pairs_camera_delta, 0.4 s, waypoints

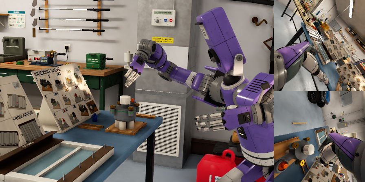R -45 -31 1699, -59 80 12, 6 19 -98, 11, tips 15 28 124, 15 65 126, 6 44 74, -10 40 66. L 238 78 1216, -68 2 73, 70 -27 66, 96, tips 15 12 123, 21 -106 124, 4 -106 125, -13 -107 122. Base. Camera 1373, 3 -98 -18

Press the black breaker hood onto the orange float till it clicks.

R: position x=+0 y=+0 z=+0 rotation rx=+0.0 ry=+0.0 rz=+0.0 thumb thumb_x=+0 thumb_y=+0 thumb_z=+0 index index_x=+0 index_y=+0 index_z=+0 middle middle_x=+0 middle_y=+0 middle_z=+0 ring ring_x=+0 ring_y=+0 ring_z=+0 | L: position x=+0 y=+0 z=+0 rotation rx=+0.1 ry=+0.1 rz=+0.0 | base forward=+63 left=+58 turn_left=+0.0
